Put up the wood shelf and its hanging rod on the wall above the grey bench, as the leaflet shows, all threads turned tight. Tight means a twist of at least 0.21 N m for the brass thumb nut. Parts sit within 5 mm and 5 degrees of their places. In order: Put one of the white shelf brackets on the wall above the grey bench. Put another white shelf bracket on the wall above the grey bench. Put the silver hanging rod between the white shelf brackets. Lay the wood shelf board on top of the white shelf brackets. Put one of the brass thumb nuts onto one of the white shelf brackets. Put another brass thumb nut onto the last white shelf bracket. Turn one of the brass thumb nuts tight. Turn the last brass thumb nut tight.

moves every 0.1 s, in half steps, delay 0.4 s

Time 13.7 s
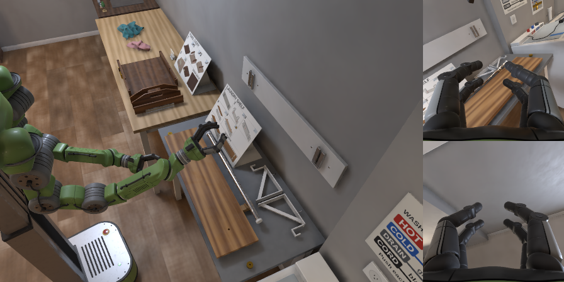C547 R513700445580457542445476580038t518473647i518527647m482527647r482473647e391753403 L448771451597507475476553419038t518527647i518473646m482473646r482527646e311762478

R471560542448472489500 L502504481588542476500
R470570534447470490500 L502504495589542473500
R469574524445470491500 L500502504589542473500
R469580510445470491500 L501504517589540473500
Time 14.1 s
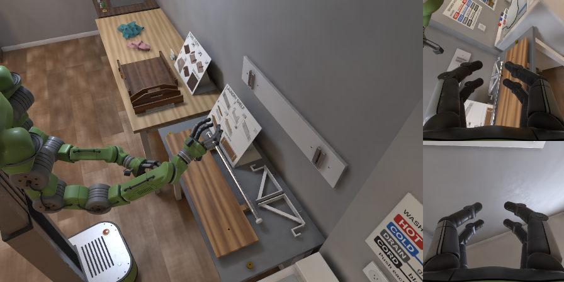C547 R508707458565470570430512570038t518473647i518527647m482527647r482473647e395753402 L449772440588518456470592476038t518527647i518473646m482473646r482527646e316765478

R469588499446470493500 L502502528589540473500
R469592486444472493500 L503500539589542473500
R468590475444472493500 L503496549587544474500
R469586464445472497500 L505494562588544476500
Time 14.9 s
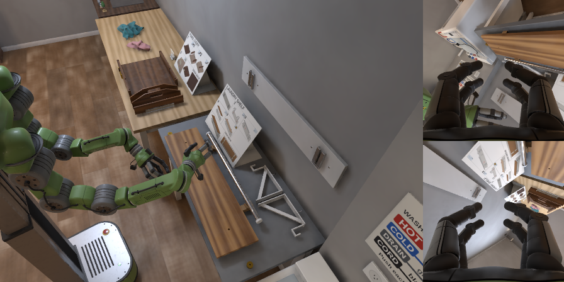C547 R495745461529531590417555508038t518473647i518527647m482527647r482473647e403750399 L450775449570553452529540587038t518527647i518473646m482473646r482527646e331763479

R482550438460480499500 L492478590573536496500
R485536450470484501500 L492480572557528499500
R490522465479490501500 L493484550539518499500
R493512481487496502500 L494492529522510500500
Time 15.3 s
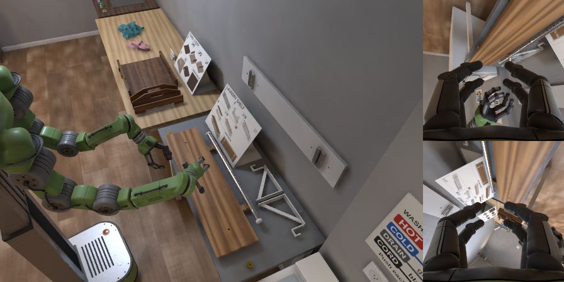C547 R490763448514562577419552473038t518473647i518527647m482527647r482473647e407747398 L451773468565570471559477577038t518527647i518473646m482473646r482527646e338760481

R495502494496498500500
hold
hold
hold
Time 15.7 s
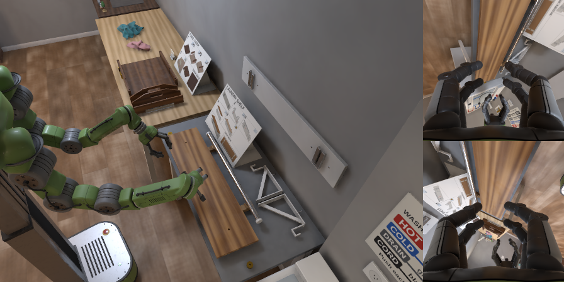C547 R488771438507576565422545456038t518473647i518527647m482527647r482473647e409744397 L450770482562577487571452551038t518527647i518473646m482473646r482527646e342757483

hold
hold
R494496501 L494498501
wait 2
R496498502
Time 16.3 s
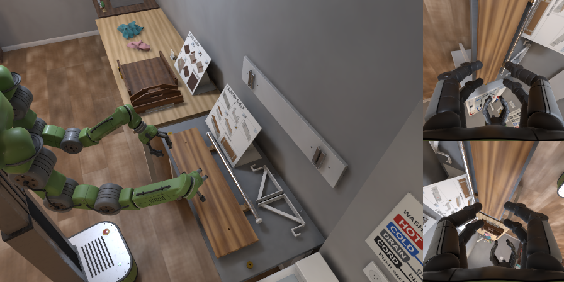C547 R488771437507577564422544455038t518473647i518527647m482527647r482473647e409744397 L450770483562578488572451550038t518527647i518473646m482473646r482527646e343756483

hold
R498500501
R497508499 L498508501
R496524500e500518500 L496524502e500522500
R496540502e498534501 L496540500e500540500
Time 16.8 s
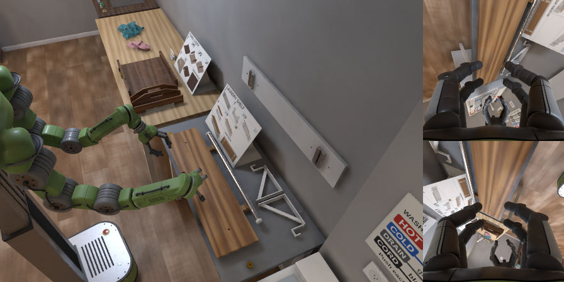C547 R487770437507577564422544455038t518473647i518527647m482527647r482473647e409744397 L449770483562578488572451550038t518527647i518473646m482473646r482527646e342756483

R496548502e501544502 L497548499e500546500
R498544501e503544501 L498544501e500542500
R497540499e503542501 L498542501e502542499
R496538500e503540501 L496538500e503542501
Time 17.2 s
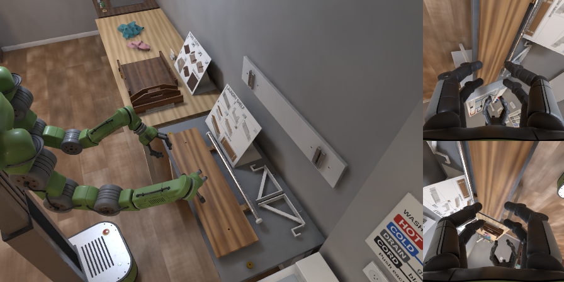C547 R487775437507576564422544455038t518473647i518527647m482527647r482473647e408746397 L449774483561578488572451550038t518527647i518473646m482473646r482527646e342758483

R496538500e503540501 L496538500e503542501
R496532502e503538501 L496532500e504538500
R498516501e505526502 L498518501e507526501
hold
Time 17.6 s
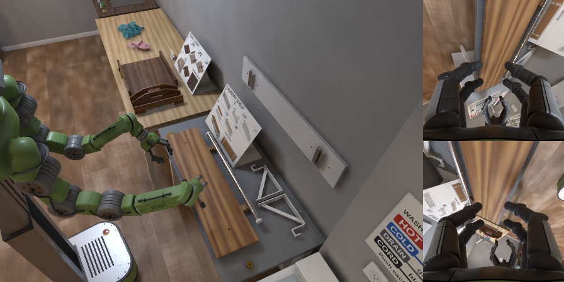C547 R487784437507577564422544455038t518473647i518527647m482527647r482473647e408755397 L450784483562578488572451550038t518527647i518473646m482473646r482527646e342768483

hold
hold
hold
hold
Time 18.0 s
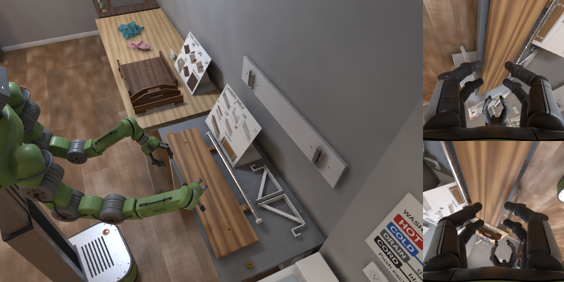C547 R487790437507577564422544455038t518473647i518527647m482527647r482473647e408763397 L449789483562578488572451550038t518527647i518473646m482473646r482527646e342776483

B502499500
B506498499
R498500501 B512496497
B518495496
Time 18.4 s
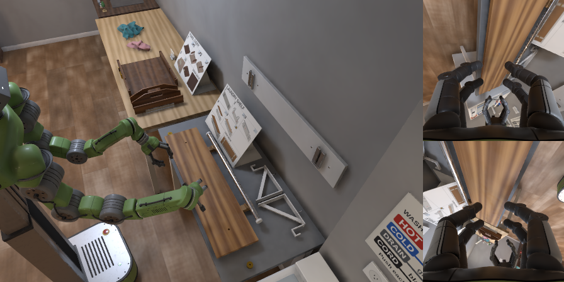C547 R487790437507577564422544455038t518473647i518527647m482527647r482473647e409763397 L449789483562578488572451550038t518527647i518473646m482473646r482527646e342776483

B524493495
B530490494
B535488492
B539487491
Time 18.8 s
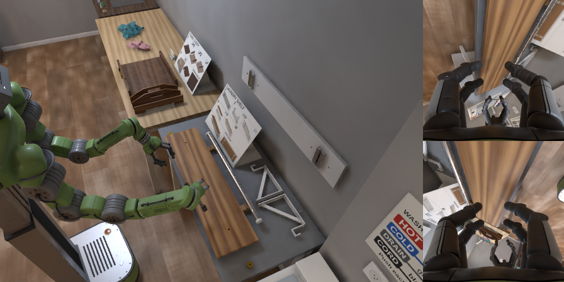C547 R490790437507576564422545456038t518473647i518527647m482527647r482473647e411763397 L453789483562578487572451550038t518527647i518473646m482473646r482527646e345776484

B543486491
B547485490
B551484489
B553483488
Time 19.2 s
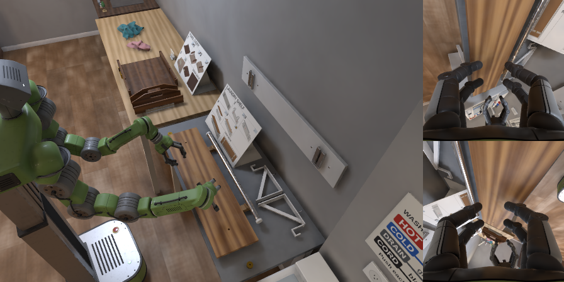C547 R505790437509577564421544457038t518473647i518527647m482527647r482473647e423763399 L468789484561578486573451548038t518527647i518473646m482473646r482527646e359776487

B555482488
B557482488
B557482488
B557482488
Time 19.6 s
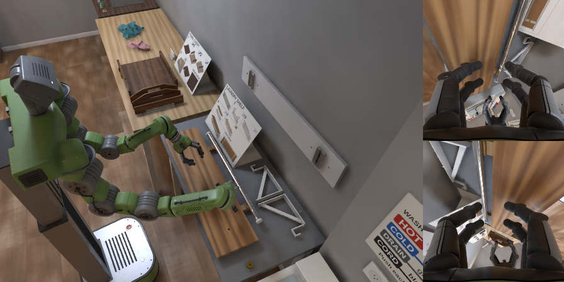C547 R526790437511577563420544460038t518473647i518527647m482527647r482473647e442763400 L491789485561578484574451546038t518527647i518473646m482473646r482527646e381776491

B557481488
B555482488
B553483488
B551484489
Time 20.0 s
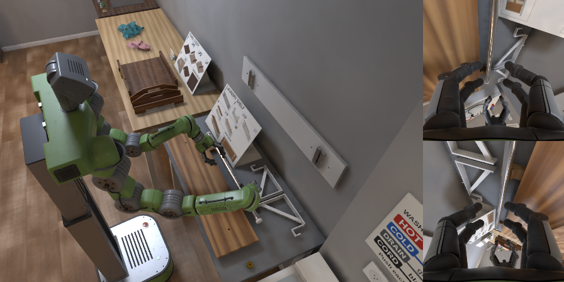C547 R548790436512577563419544462038t518473647i518527647m482527647r482473647e466763402 L515790485560578482576451544038t518527647i518473646m482473646r482527646e408776495

B548484490
B544486490
B540487491
B535489492
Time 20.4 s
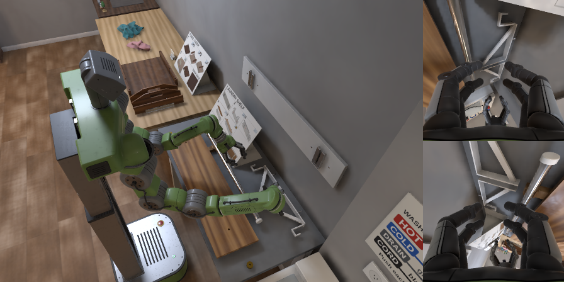C547 R576790433515577563417544466038t518473647i518527647m482527647r482473647e489763403 L544790483559578480577451540038t518527647i518473646m482473646r482527646e434776497

B530490494
B525492495
B519494496
B513496497
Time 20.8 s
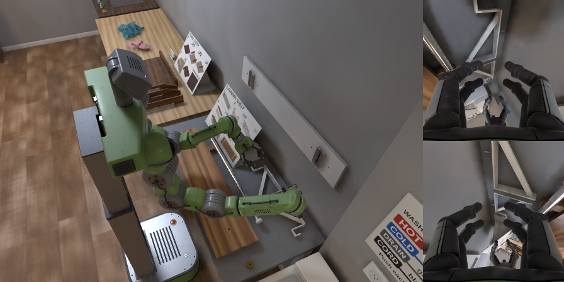C547 R595791431517577562416544468038t518473647i518527647m482527647r482473647e508763403 L564790482559578478579451538038t518527647i518473646m482473646r482527646e456776499

B507498499
hold
hold
hold
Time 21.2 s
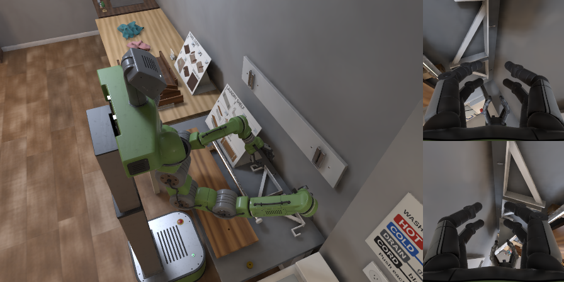C547 R605791429518577562416544469038t518473647i518527647m482527647r482473647e519763403 L575790481558578477579452537038t518527647i518473646m482473646r482527646e468776500

hold
hold
R501510506498500505500 L507510501498500505500
R500520513496500511500 L514520498494500512500
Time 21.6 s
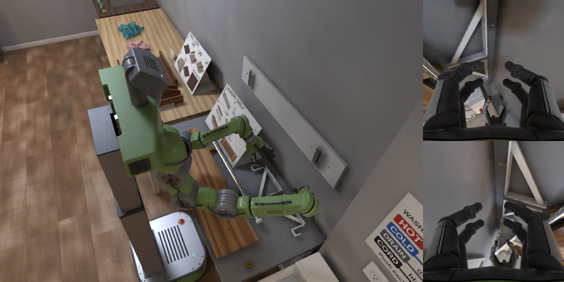C547 R605790430518576562416545469038t518473647i518527647m482527647r482473647e521763403 L576789481559578477579451537038t518527647i518473646m482473646r482527646e470776500

R502536523491500518500 L524534495492500520500
R507552532488500526500 L535548494490500525500
R510568540487500533500 L546560494486500531500
R511576541485500534500 L552568493485500534500
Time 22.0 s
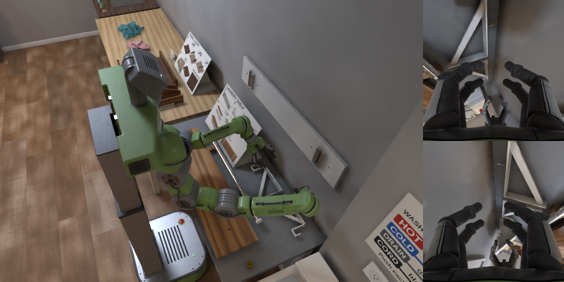C547 R606792430516577561415542469038t518473647i518527647m482527647r482473647e521763403 L577791481556579476580454538038t518527647i518473646m482473646r482527646e472776500

R506572535486500527500 L548570493486500531500
R500562524489500519500 L537570494488500526500
R495550513494500510500 L520560495493498517500
R495536509 L507544497496498506500
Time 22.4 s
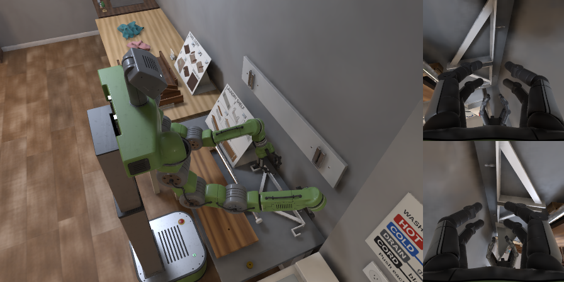C547 R607805437498584555408520466038t518473647i518527647m482527647r482473647e530759407 L585803479539587469588475540038t518527647i518473646m482473646r482527646e484769500

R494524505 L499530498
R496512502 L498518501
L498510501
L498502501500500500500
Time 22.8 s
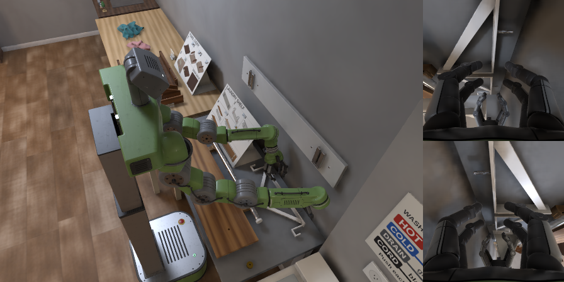C547 R608817442487586549407506464038t518473647i518527647m482527647r482473647e538756411 L593816477524590463591493542038t518527647i518473646m482473646r482527646e499759501

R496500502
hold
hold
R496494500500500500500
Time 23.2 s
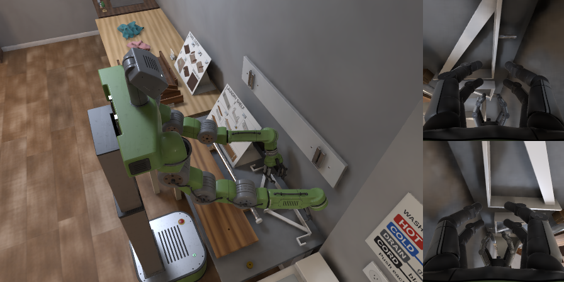C547 R608821442487586549407506465038t518473647i518527647m482527647r482473647e539757411 L593821477524590462591494542038t518527647i518473646m482473646r482527646e500759501

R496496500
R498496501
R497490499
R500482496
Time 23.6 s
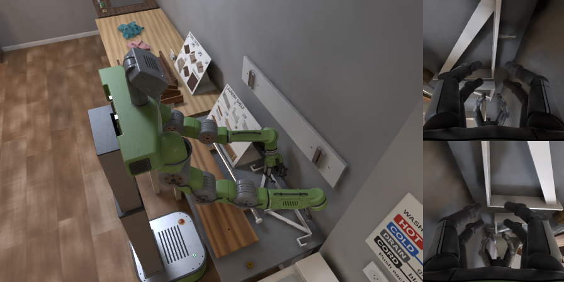C547 R608821442487586549407507465038t518473647i518527647m482527647r482473647e539757411 L593821477523590462591494542038t518527647i518473646m482473646r482527646e501759501

R508486479500504500500
R516492464500508500500
R521502455500508500500 L496498500
R521506455500508500500
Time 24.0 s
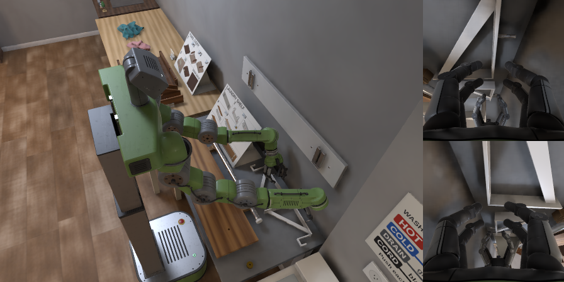C547 R608820442487586549407506465038t518473647i518527647m482527647r482473647e539757411 L593821477523590462591494542038t518527647i518473646m482473646r482527646e501759501

R515504466500506500500
R508502479497504499500
R502498490
R497498499499502498500
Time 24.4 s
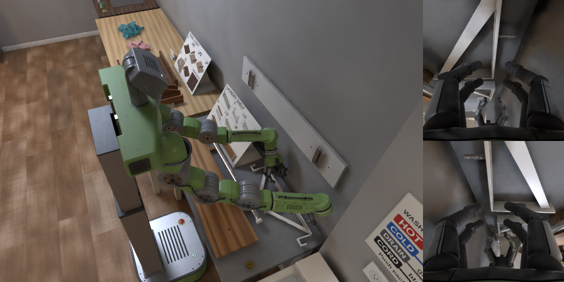C547 R612820434489586550405506469038t518473647i518527647m482527647r482473647e542754408 L593821477524590462591494542038t518527647i518473646m482473646r482527646e501759501

hold
hold
R496496500
hold
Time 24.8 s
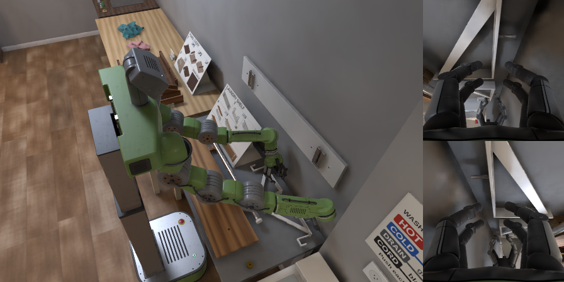C547 R615821430490586550404506471038t518473647i518527647m482527647r482473647e545751405 L593821477524590462591494542038t518527647i518473646m482473646r482527646e500759501

hold
hold
hold
R494496501
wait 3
R495500503t500505500i500495500m500495500r500505500 L498502501t500494499i500504500m500504500r500496500
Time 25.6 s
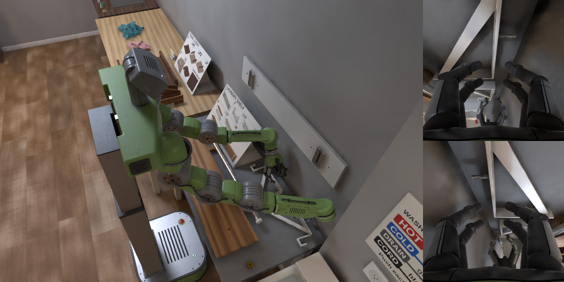C547 R615821430491586550404506472038t518473647i518527647m482527647r482473647e544752405 L593821477524590462591494542038t518527647i518473646m482473646r482527646e500759501

R495504504 L497506499
R494512505t500505500i500495500m500495500r500505500 L499510498t500495500i500504500m500504500r500496500
R494518505t500505500i500495500m500495500r500505500 L498516496t500496500i500504500m500504500r500496500
R493522508t500505500i500495500m500495500r500505500 L500522496t500496500i500504500m500504500r500496500
R494524510t500505500i500495500m500495500r500505500 L500524496t500495500i500504500m500504500r500496500
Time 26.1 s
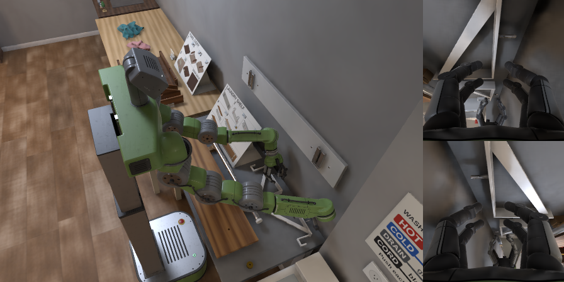C547 R615821430491586550404506472036t518474647i518526647m482526647r482474647e544752405 L593822477524590462591494542036t518525647i518474646m482474646r482526646e501759501

R494522510t500505500i500494500m500494500r500505500 L500522496t500496500i500504500m500504500r500496500
R494518510t500505500i500494500m500494500r500505500 L498518496t500496500i500504500m500504500r500496500
R494512507t500505500i500494500m500494500r500506500 L498512496t500496500i500504500m500504500r500496500
R495508503t500505500i500494500m500494500r500506500 L496508497t500496500i500504500m500504500r500496500
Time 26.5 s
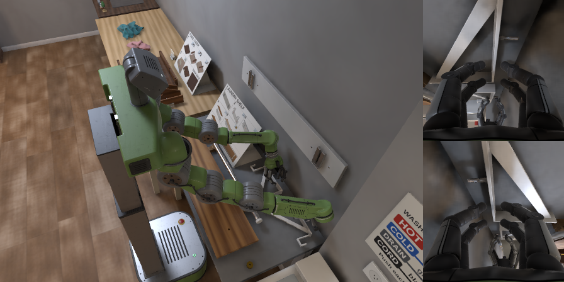C547 R614824430491586550404506472024t518480647i518520647m482520647r482480647e545753405 L594825476523590462591494542025t518519646i518478646m482478646r482522646e502758501

Rt500505500i500494500m500494500r500506500 Lt500496500i500504500m500504500r500496500
R494498501t500505500i500494500m500494500r500506500 L496498500t500496500i500504500m500504500r500496500
Rt500500499i500499500m500499500r500506500 Lt500496500i500504500m500504500r500496500
Rt500512494i500482491m500482491r500517491 Lt500501500i500504500m500504500r500496500
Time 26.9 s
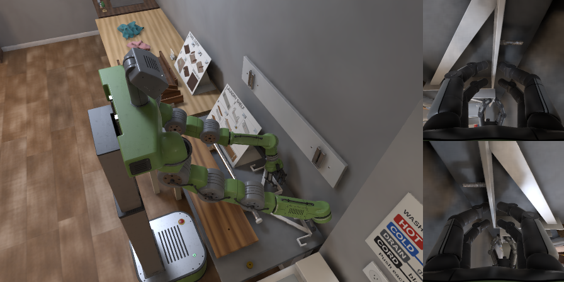C547 R614830432491586550404506472009t518488647i518513647m482513647r482487647e546752406 L594830475523590462591494542014t518513646i518483646m482483646r482516646e504758500

Rt500524486i500467478m500467478r500532478 Lt500501500i500504500m500504500r500496500
Rt500527484i500463474m500462473r500537473 Li500505500m500502500r500496500
Rt500521488i500469480m500469480r500530480 Li500499500m500499500r500495500
Rr500530481 Lt500489495i500516492m500516492r500485492
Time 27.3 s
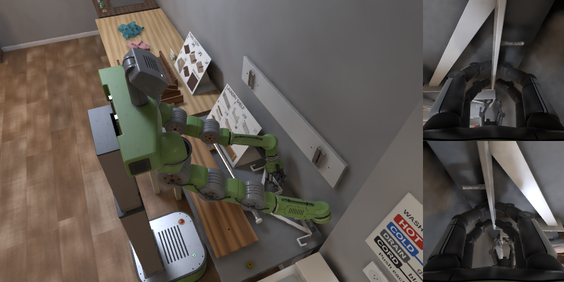C547 R614830432491586550404506472002t518491647i518509648m482509648r482491648e546752406 L595830475524590462591494542005t518509647i518488646m482488646r482512646e504757500

Lt500478487i500531480m500531481r500469480
Lt500471481i500541469m500541470r500460468
R494494501 Li500540471r500461470
L495494503i500539471
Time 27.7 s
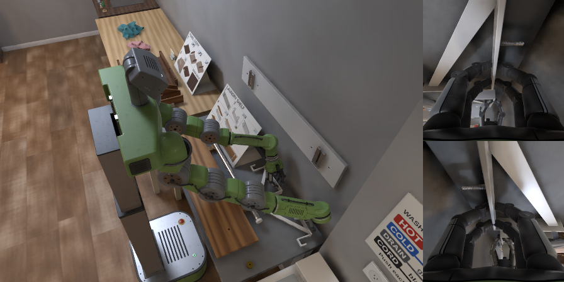C547 R614831432491586550404506472000t518493646i518507646m482507646r482493646e546752406 L595830475524590462591494542004t518510646i518490647m482490647r482508647e504757500

Lm500539472
hold
L496496500
hold
R494492501 L495494503
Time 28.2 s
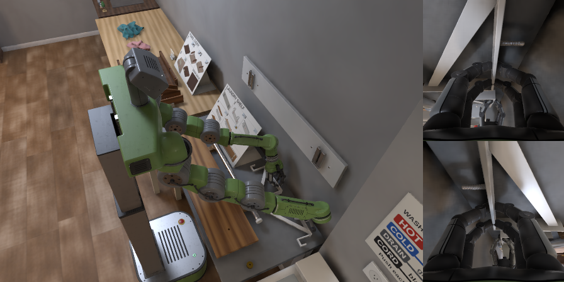C547 R614831432491586550404506472000t518493646i518507646m482507646r482493646e546752406 L594831475523590462591494542000t518507645i518493645m482492645r482507645e504758500

R494488496 L495488503
R498480490 L494480505
R500468487 L491470509
R500452482t500522487i500468479m500467479r500532479 L491456509
R498436481 L489442510
R493426481t500525485i500464475m500463474r500535476 L486432507
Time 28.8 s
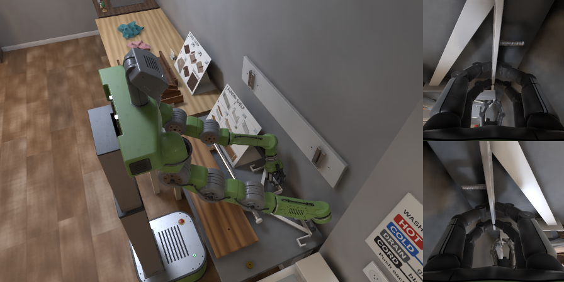C547 R614830432491586550404506472000t518493646i518507646m482507646r482493646e545753406 L594830475524590462591494542000t518507645i518493645m482492645r482506645e503758500

R485424483t500527483i500460470m500459469r500537472 L481428502t500474483m500540470r500463472
R478432486t500528482i500459468m500458467r500539470 L476432496
R473442491 L474440492
R477456493r500538471 L476454491
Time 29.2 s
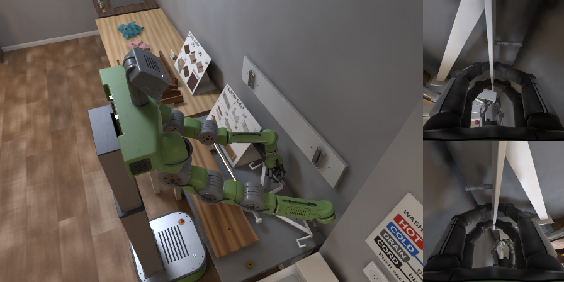C547 R616821428491586550404507472000t518493645i518508646m482508647r482494646e545751404 L593821476524590462590493542000t518506645i518492645m482492645r482506645e500759501

R482468495 L482466495
R488482497 L488480497
hold
R496496500
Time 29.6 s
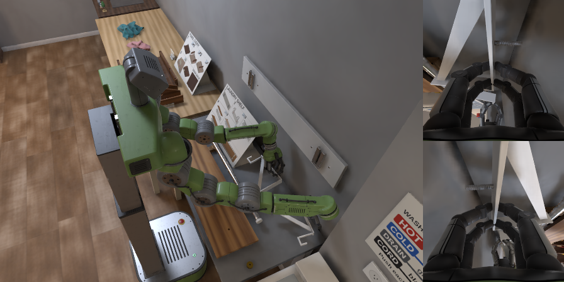C547 R612807425492586550404507472000t518494645i518508646m482508646r482494645e540750403 L589808476524589463590493542000t518506645i518492645m482492645r482506645e496759501

hold
hold
B495500500
B483500500
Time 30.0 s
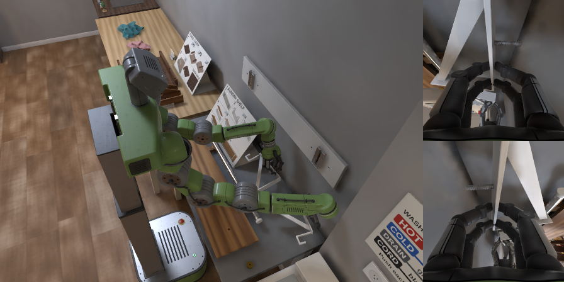C547 R610803424491586550404507472000t518494645i518508646m482508646r482494645e538749403 L587803475524590463591493542000t518506645i518492645m482492645r482506645e495759501

B469501500
R486488498500500500500 B462501500
R483486497 B464501500
B476500500
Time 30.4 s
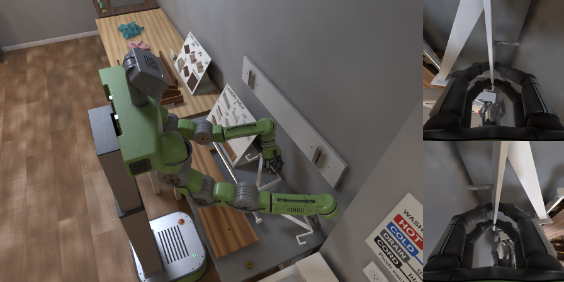C547 R610804424491586550404506472000t518494645i518508646m482508646r482494645e538749402 L587804475524590462591494542000t518506645i518492645m482492645r482506645e494759500

Lt500474484i500540470r500463474
hold
hold
hold
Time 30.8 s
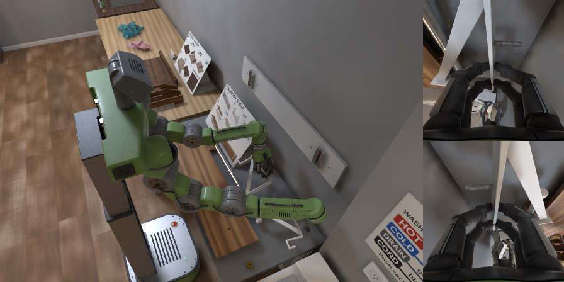C547 R595802418491586550404507472000t518494645i518508646m482508646r482494645e524749397 L572802469524589462591493542000t518506645i518492645m482492645r482506645e481759495

hold
hold
hold
Rt500527483i500458467m500458466r500538472
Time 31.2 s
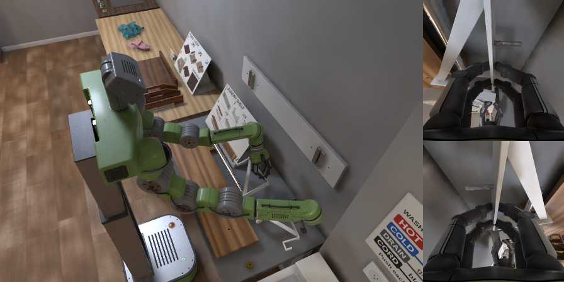C547 R595804418490586550404506472000t518494645i518508646m482508646r482494645e523749396 L572804469523590462591494542000t518506645i518492645m482492645r482506645e480759494

Lm500541469
hold
R496492502 L495492504
R494480501496502497500 L490480507504496500500
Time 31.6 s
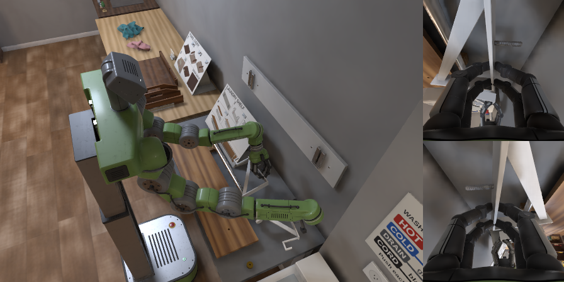C547 R593803417491586550404507472000t518494645i518508646m482508646r482494645e522749396 L570803468524589462591493542000t518506645i518492645m482492645r482506645e479759494

R497466504492504493500 L484462518512490497500
R505448511487508486500 L480442538522484496500
R513428518482514480500 L477428555531478494500
R517412523476516474500 L477414568537470494500
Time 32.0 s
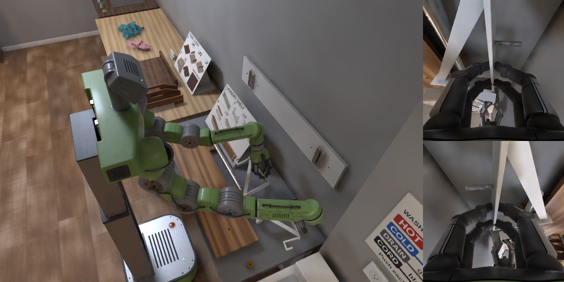C547 R595803418491586550404506472000t518494645i518508646m482508646r482494645e523749396 L572803469524590462591494542000t518506645i518492645m482492645r482506645e479759494

R515402522472518469500 L475406578540466492500
R509398518473520466500 L473402579540466490500
R502398514475522465500 L473404579540466490500
R499400512476522463500 L472406580539466488500
